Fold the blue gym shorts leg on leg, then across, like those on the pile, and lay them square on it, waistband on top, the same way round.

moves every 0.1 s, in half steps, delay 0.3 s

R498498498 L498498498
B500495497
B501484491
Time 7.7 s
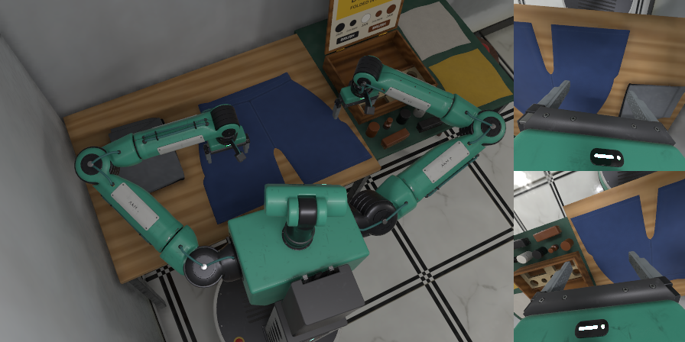C566 R581830443500600500405500469110e664790405 L478836406499600500405499469110e392792376

B503469483
B504456475
B503447470
B503445469
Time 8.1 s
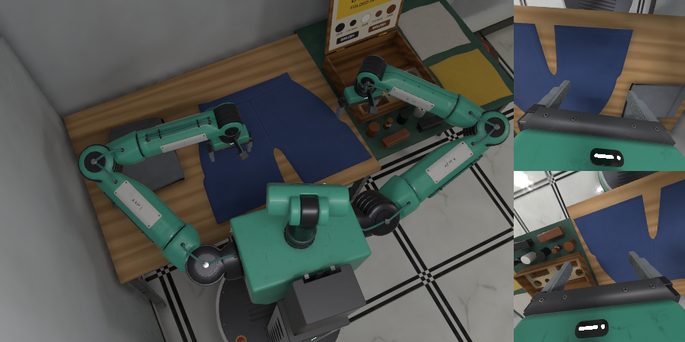C566 R586830444501600500404501471110e668790404 L483836408500600500404500471110e395792378

L500498494 B504447470
B503454473
R494496496 B502466480
B501480488
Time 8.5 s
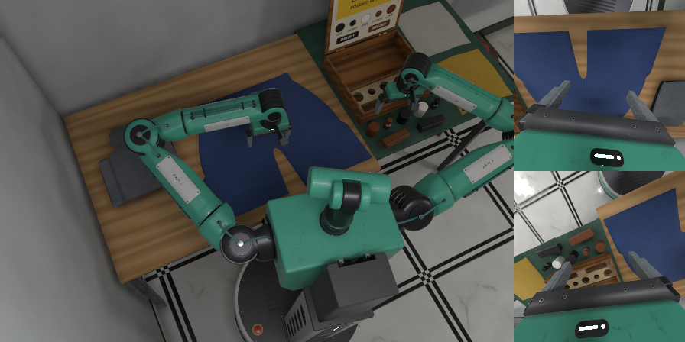C566 R621830447500600499402500480110e695790400 L515836421499600499402499479110e421792397

hold
hold
hold
hold
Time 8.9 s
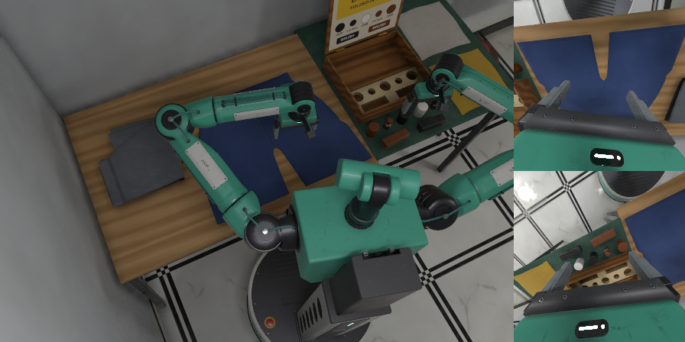C566 R640830446500600499401500485110e715790395 L533836426499600500401499485110e441792409

hold
hold
hold
hold
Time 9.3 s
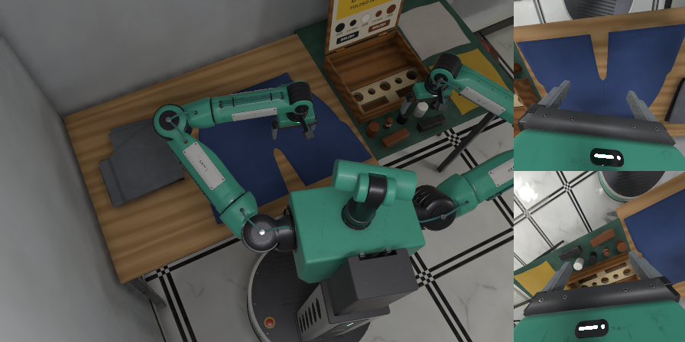C566 R639830446500600499401500485110e715790395 L532836426499600500401499484110e441792409

R490502495500498500497 L497502522500498500497
R481508491500496500492 L499504546500496500492
R475514491500494500500 L500506564500496500500
R471516490500494500493 L499508574500496500493
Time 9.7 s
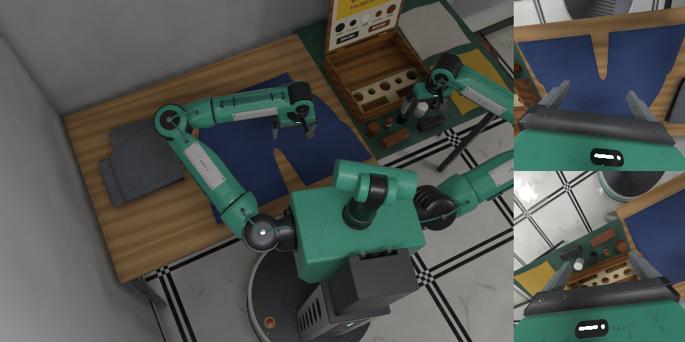C566 R639830446500600499401500485110e715790395 L532836427499600500401499484110e441792409

R467518486500492500500 L499512584502494498500
R465522486502492500493 L500514590502494498493
R463526486502492500500 L500518596502494500500e532510524
R461528484500490500491 L502520600502492500491e534508524
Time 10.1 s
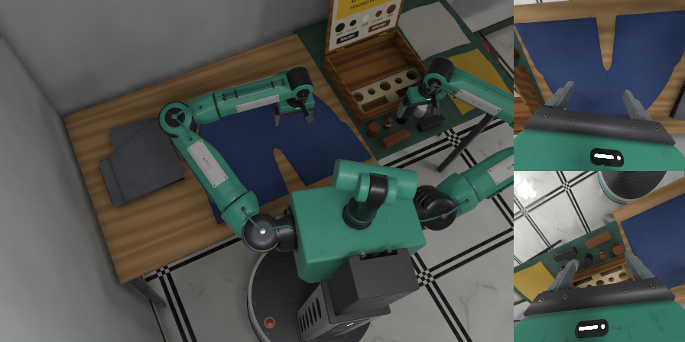C566 R634834444500600499402500480095e713789397 L532838442499600499402499481095e444794412

R461532484500488500500 L502524602502492500500
R461534484500488500492 L500528602502492500492
R463536486500490502500e480492527 L502530602502492500500
R463540484500490502491 L504532600502490498491
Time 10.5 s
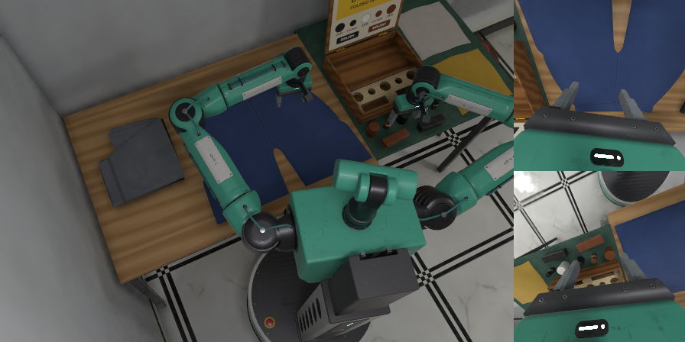C566 R626840442501600500404501473079e710787402 L532843463500600499403499476079e450797417

R465540486500488500500 L506534592504490498500
R467542486500488500492 L505538586504492500492
R469542488502488500500 L505538580502492500500e564518526
R473542490500490500497 L507538574502492500497e563518522
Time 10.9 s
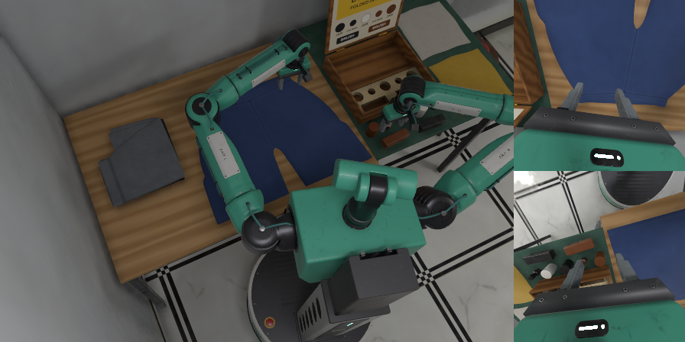C566 R618849439500600500406500465062e706786408 L533850485500600499405500469062e461801424

R475542490500492500500 L508536566504492500500e565518522
R477542491500494502497e480508525 L508540558502494500497
R480540493500494502500 L507540550502496500500
R484538493500494500500 L507538542502496500500
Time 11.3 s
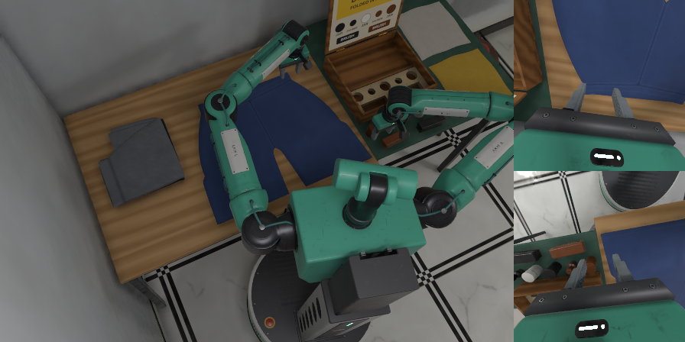C566 R612858437501600500409501458051e701787415 L534858503500600499407500464051e474805429

R486536493 L504538534502496500500
R488532495502496500496 L504534530502496500496
R492526497 L503528522
R494522494500498500500 L505524514502498500500
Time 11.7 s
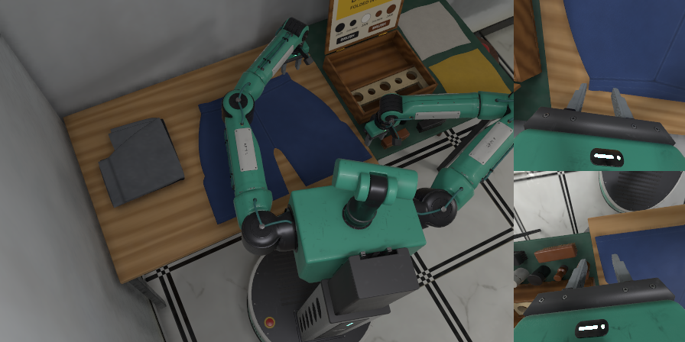C566 R608868436500600500411500454048e697789421 L536867513500600499408500461048e487810432

R494510496500498500500 L502512508
hold
R498498498
hold
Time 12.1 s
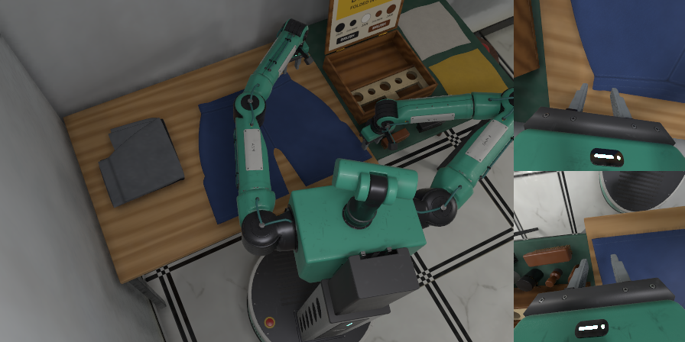C566 R607874435501600500412500452044e694791424 L537874518500600500409500459044e496814434

hold
L498498496
R500496498
hold
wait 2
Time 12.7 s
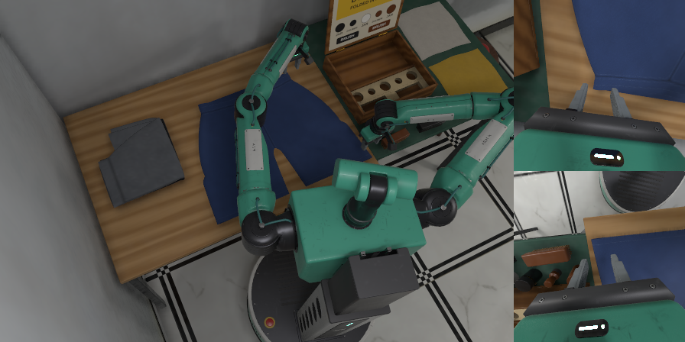C566 R606874435500600500413500452044e694792424 L537874519500600500409500459044e497815434

R498508498 L496508498
R498520500500500500497 L494520500500500500497
R498528502 L492528502
R496532502e489510513 L492532502
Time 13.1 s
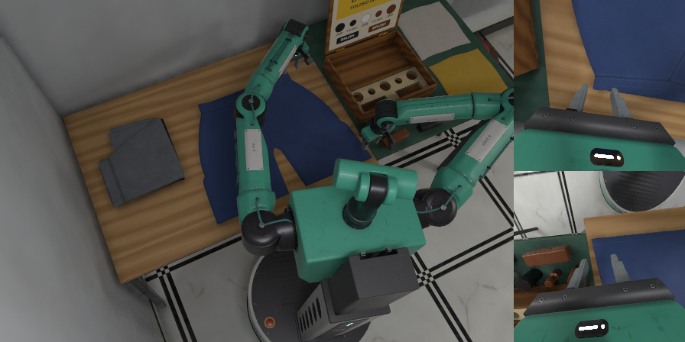C566 R607874435500600500412500452044e694792424 L537874519500600500409500459044e497815434

R496534502 L490534503
R498534500 L492536500
R498534500 L496534498
R498532498 L498528498
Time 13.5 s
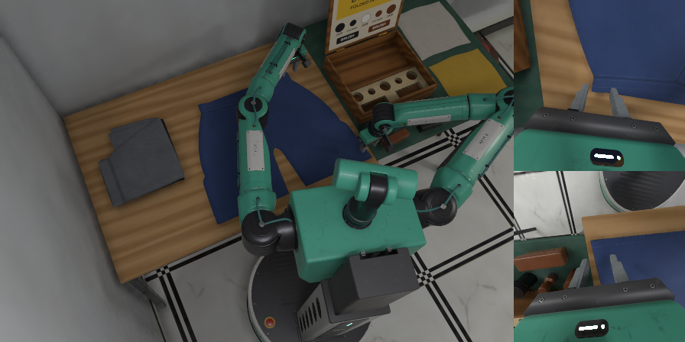C566 R606880436500600500413500452041e693794426 L535881520500600500409500459041e499818434

R500524498 L498524498
R500518498 L498520496
R498514498 L498514494
R498510498 L498508496
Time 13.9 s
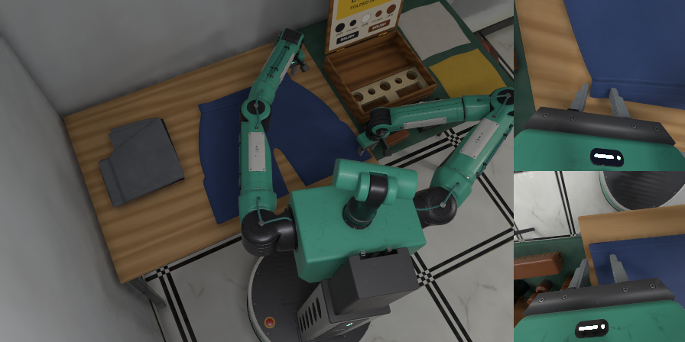C566 R606888436500600500412500452041e691798428 L535888520500600500409500459041e501822433

R498504498 L498504496
hold
hold
hold
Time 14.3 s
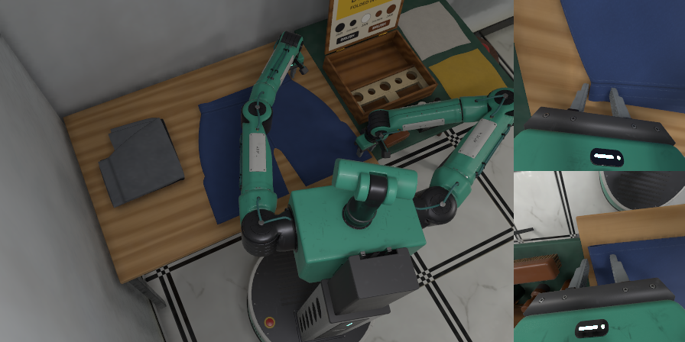C566 R606891436500600500412500452041e691800429 L534891521500600500409500459041e502824433

hold
L500496494
L500496492
L498496492
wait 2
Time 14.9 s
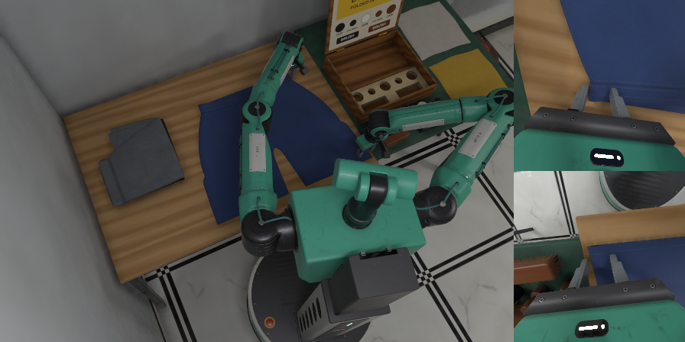C566 R606891436500600500413500452041e691800429 L535891520500600500409500459041e502824433

L500498496500500500497
R500500498
R500502498 L498500496
R500504498 L498502496
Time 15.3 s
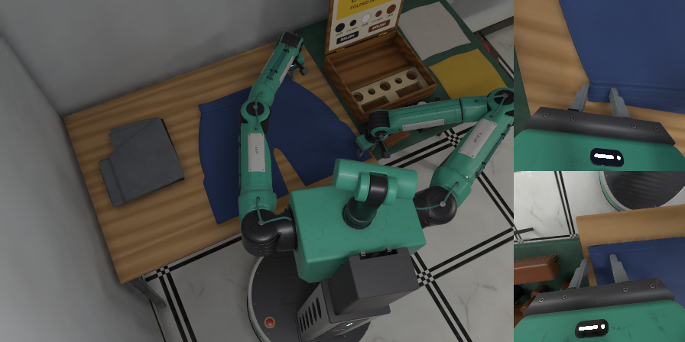C566 R606891436500600500412500452041e691800429 L534891520500600500409500459041e501824433

R498504498 L500504496
R498504498 L500506496
R498506498 L500506496
L500508496500500498503
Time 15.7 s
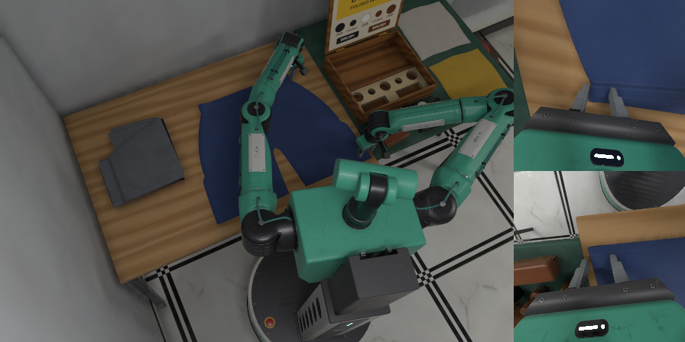C566 R606892436500600500412500452041e691800429 L535892520500600500409500459038e501825433

R500506498
hold
hold
hold
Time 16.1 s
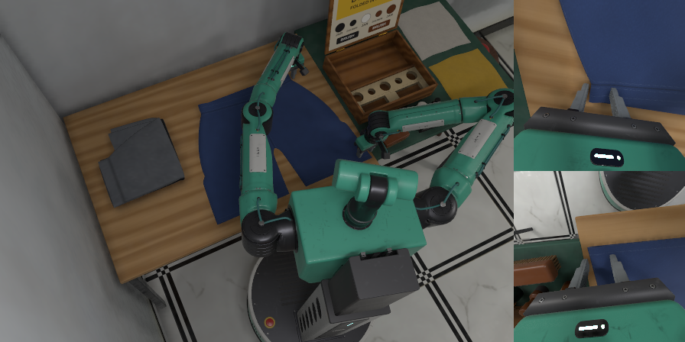C566 R606892436500600500413500452041e691801429 L535892520500600500409500459041e502825433

hold
R498506496500500498494 L496506496500500500494
R496506496500500498489 L494506494500500500489
R496504496 L494504494
R496504496502500500494 L496504494502500498494
R494504494 L494504494
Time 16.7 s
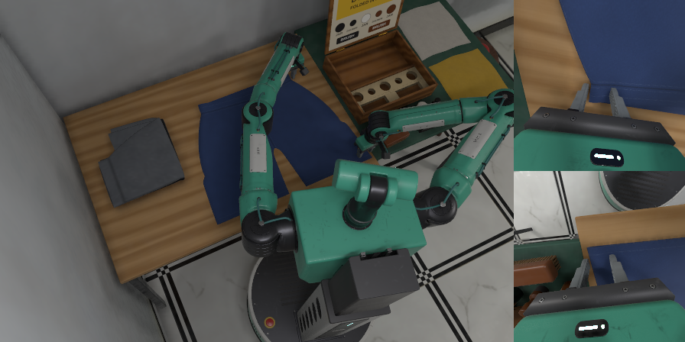C566 R606892436500600500412500452035e691801429 L535892520499600500409499459035e503825433

R494504494500500498495 L494504494500500498495
R494504494 L492504495
R494504496500500500495e490496507 L492504495500500500495
R494504494500500500500 L492504495
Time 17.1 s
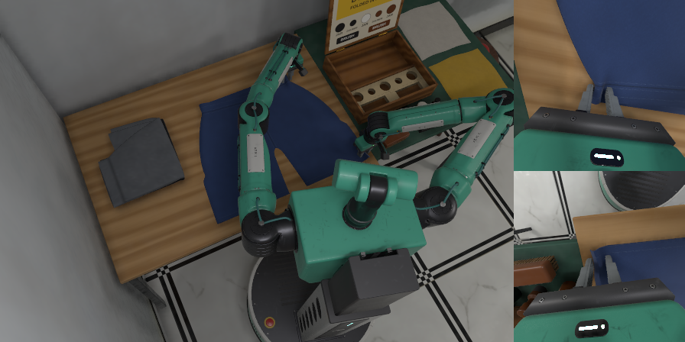C566 R605892436499600500412500452024e690801429 L534892519500600501409500459024e499825433

R494504494500500498494 L492504495500500500494e500498500
R494504494 L492504495
R494504494500500500495 L490506495500498500495
R494504494 L490506493500498500495
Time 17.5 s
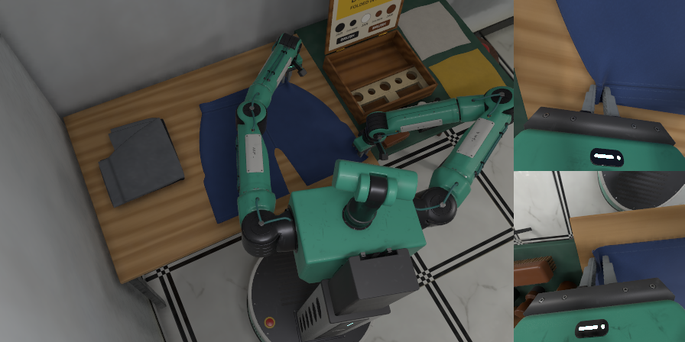C566 R604892435500600500412500452014e689800430 L533892519500600500409500459014e498825433

R494504494 L492506493
hold
hold
hold
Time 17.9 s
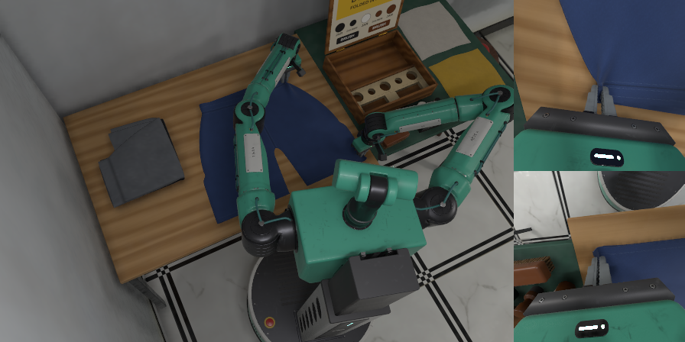C566 R603892435500600500412500452003e688800431 L532892518500600500409500458008e495824433

R496496496 L494500496
R494488494 L494494494
R492478495 L492488493
R492470495500502500500 L492480493
R488464493 L494476492
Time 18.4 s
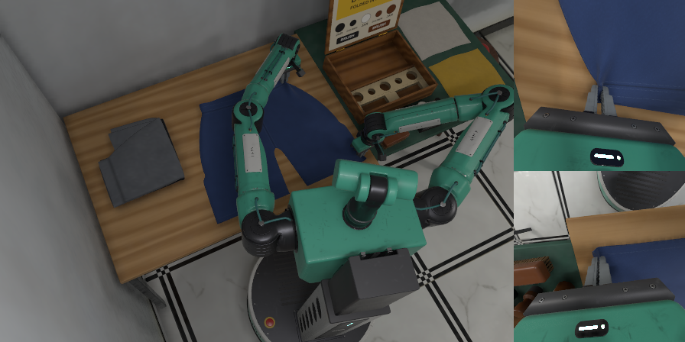C566 R603892434500600500412500452003e687799432 L531892518500600500409500458008e495824433

R485460491500502500500 L494474492
R481456491 L492474495
R477452489500502500500 L490472493
R473450486 L490472493
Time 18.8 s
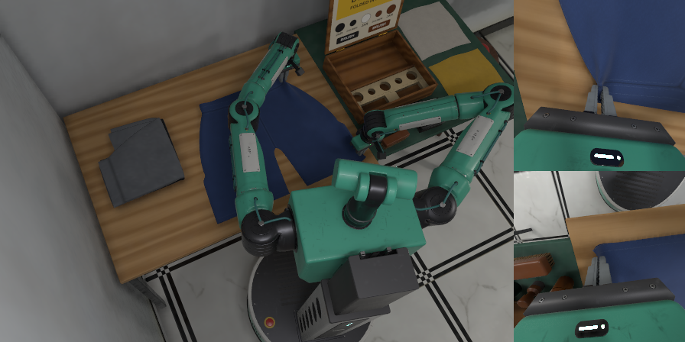C566 R601886433500600500412500452003e687797431 L530889517500600500409500458008e491822433

R467446482500504500500e469464510 L488472493
R461444480 L486472493
R457442479500502498500 L485472491
R457440479500502500500 L485472491
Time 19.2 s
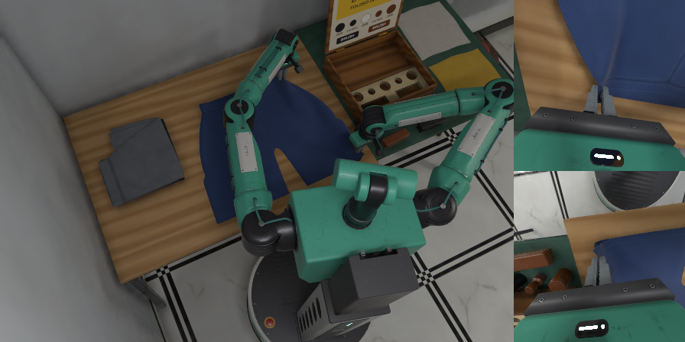C566 R596876432500600500411500453003e684792432 L529883516500600500409500458008e488820432

R457442479500504500500 L485472491
R457444479 L485474491e488486497
R457446479 L485476491e490482499
R459450481500502500500e460466504 L483478491
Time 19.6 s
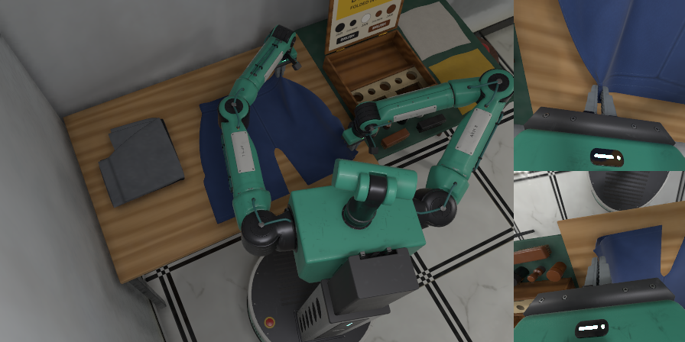C566 R588864428500600500411500455003e676783435 L526877515500600500409500458008e483817432

R461452480e462466502 L485478491500502500500
R463454480498502500500e464470502 L485478491
R465460482 L487482491
R467466484500502500500 L490484493
